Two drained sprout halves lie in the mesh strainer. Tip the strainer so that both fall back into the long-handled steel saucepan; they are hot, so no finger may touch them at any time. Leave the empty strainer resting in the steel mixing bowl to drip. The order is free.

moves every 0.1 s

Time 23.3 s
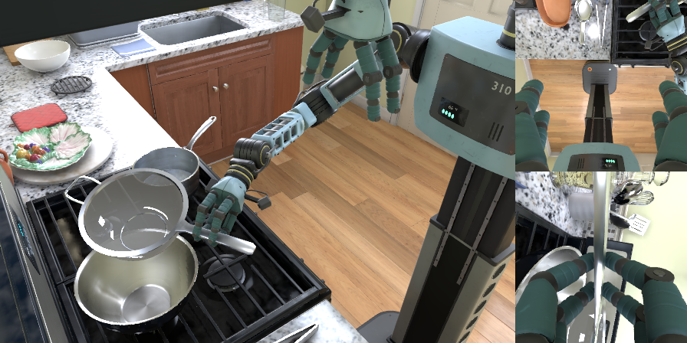C537 R471653397458528414492404472001t518491630i519508630m481506630r481490631e540641506 L529566387500600500444500583112t519566631i519434631m481434631r481566631e600541384

R504510449477504504500e498508459
R504515453478505504500e474482468
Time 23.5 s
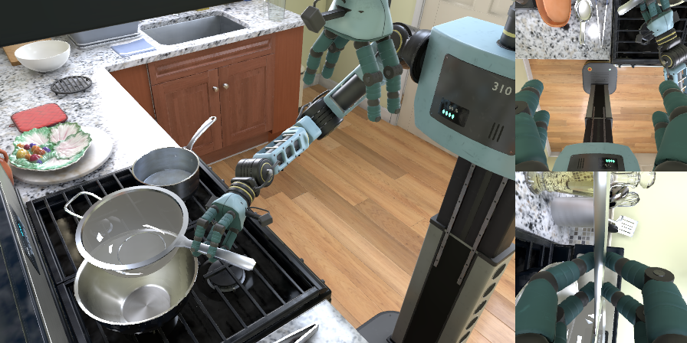C537 R472654388456516412493401486001t518491630i519508631m481506630r481490631e541644499 L529566387500600500444500583112t519566631i519434631m481434631r481566631e600541384

R500522462482506504500e465471469
R497525479489505503500
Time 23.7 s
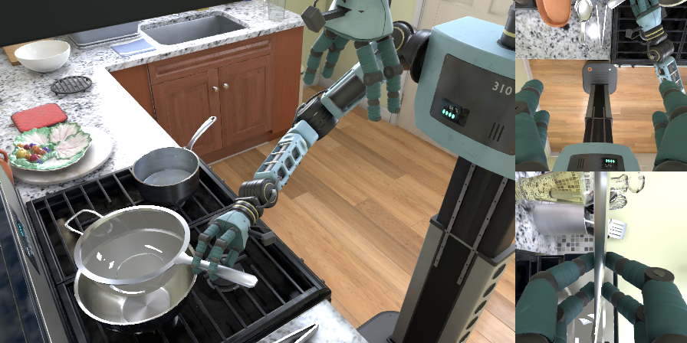C537 R472656381454507411494400495001t519491630i519508630m481506630r481490631e536640494 L530566387500600500444500583112t519566631i519434631m481434631r481566631e600541384

R497522492
R499514498
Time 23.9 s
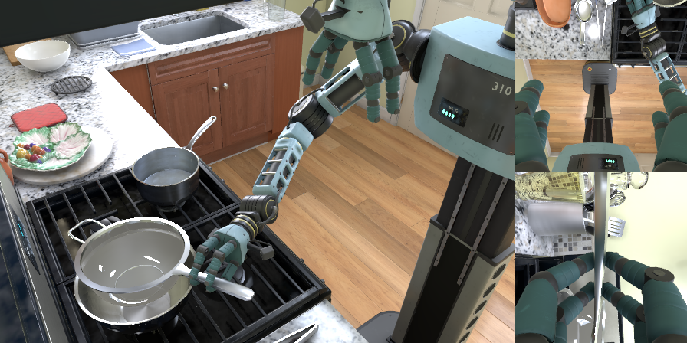C537 R471661378451500413495400503001t519491630i519508631m481506630r481490631e532637491 L529566387500600500444500583112t519566631i519434631m481434631r481566631e600541384

hold
hold
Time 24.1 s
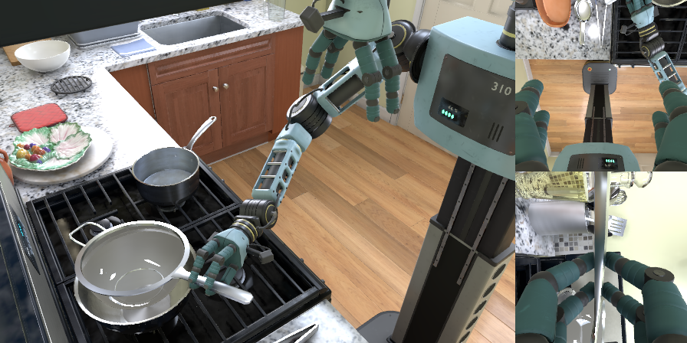C537 R471663378451500413495400503001t519491630i519509631m481506630r481490631e532636490 L529566387500600500444500583112t519566631i519434631m481434631r481566631e600541384

hold
hold
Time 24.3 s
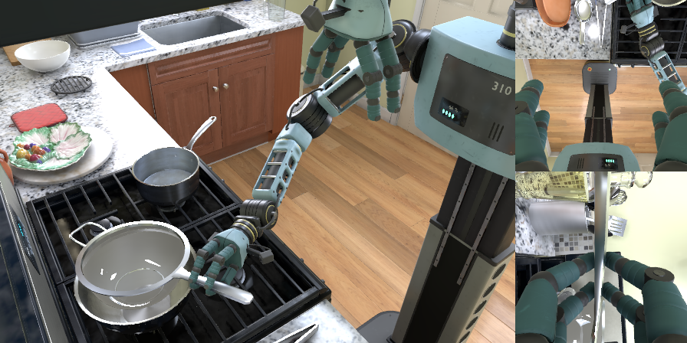C537 R471663378451500413495400503001t519491630i519508631m481506630r481490631e532636490 L529566387500600500444500583112t519566631i519434631m481434631r481566631e600541384

hold
R502503499
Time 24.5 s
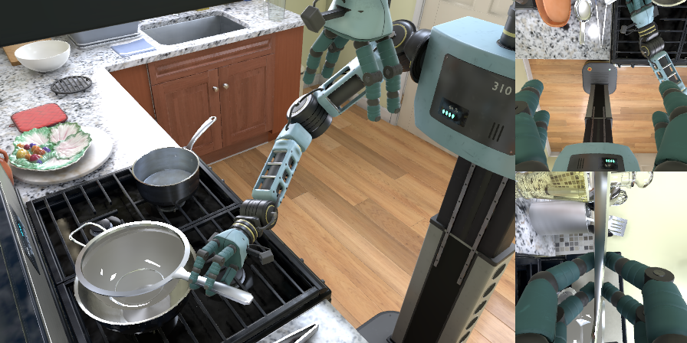C537 R471663378451500413495400503001t519491630i519508631m481506630r481490631e532636490 L529566387500600500444500583112t519566631i519434631m481434631r481566631e600541384

R502509499
R502517499m500466474r500543460
